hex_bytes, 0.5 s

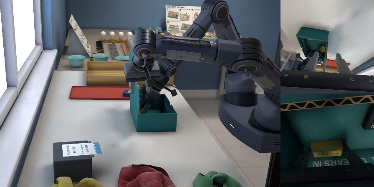R 23 574 1420, -47 88 -7, 14 0 -99, 84. L 16 391 1173, -3 82 57, -98 8 -17, 45. Base. Camera 596, 1 33 94, 100 -4 0

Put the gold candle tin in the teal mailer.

71C8036468008008003CE800800800800800800973800800800
